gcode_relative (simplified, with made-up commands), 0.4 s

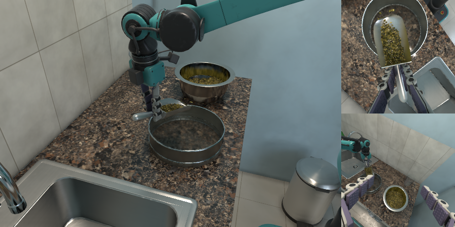R 447 -262 577, 81 28 -51, 38 -92 9, 116. L 691 143 173, -7 -8 -99, -88 47 2, 16. Camera 462 721 599, 24 -79 -57, -95 -30 1

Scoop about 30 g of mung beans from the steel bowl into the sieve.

T1 G91 G1 X0.0 Y0.4 Z0.1
T2 G91 G1 X-7.5 Y6.7 Z-10.9 A14.4 B-8.2 C-2.2 S0.0
